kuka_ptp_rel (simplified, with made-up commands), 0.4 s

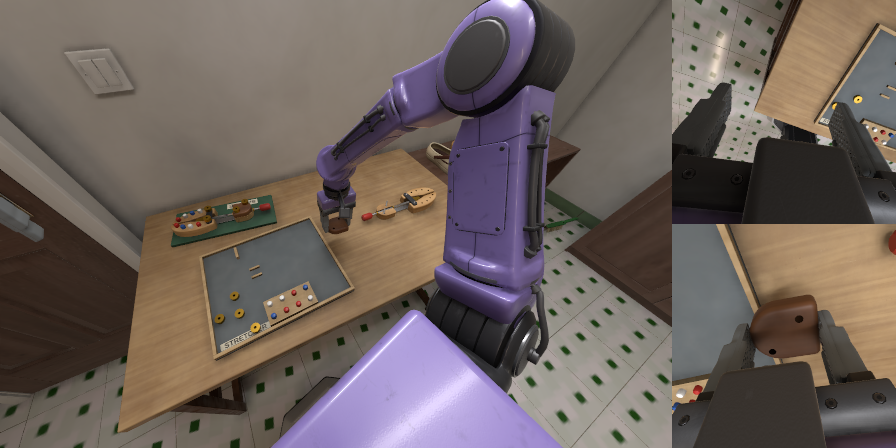R joints 154 19 -4 113 -10 -48 34, 456 -330 92, 0 1 -100, -28 -96 -1, 61. L joints 142 9 17 58 16 -106 43, 600 240 316, 0 0 -100, 0 -100 0, 94. Torso joints 645. Base. Head -39 49. Camera 111 -49 598, 51 -41 -75, -63 -78 0

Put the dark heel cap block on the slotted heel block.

R: PTP_REL {A1 0.35, A2 11.56, A3 -8.22, A4 -10.73, A5 -3.30, A6 -6.27, A7 -11.04}
R: GRIP(50.7)
L: PTP_REL {A1 -0.02, A2 0.04, A3 -0.02, A4 0.11, A5 -0.09, A6 0.17, A7 -0.09}
